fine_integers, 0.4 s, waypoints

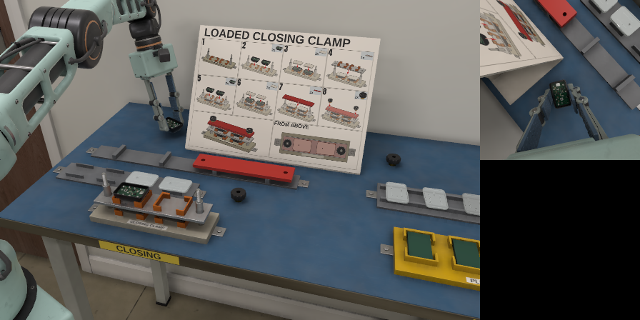R 637 269 44, -3 -27 -96, -100 10 0, 37. Base. Camera -45 -455 549, 68 50 -54, 59 -81 0
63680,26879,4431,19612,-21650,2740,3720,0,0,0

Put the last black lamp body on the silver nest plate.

58843,23999,9265,20394,-21046,2828,3086,5,-12,-1
